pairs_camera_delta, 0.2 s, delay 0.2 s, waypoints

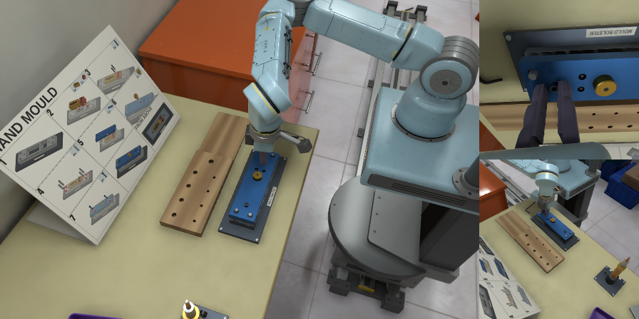R 57 -3 912, 0 62 78, -16 77 -61, 14. Camera 1520, -1 -62 -79

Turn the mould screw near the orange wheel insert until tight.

position x=+6 y=+0 z=+0 rotation rx=+0.1 ry=-33.9 rz=-42.8
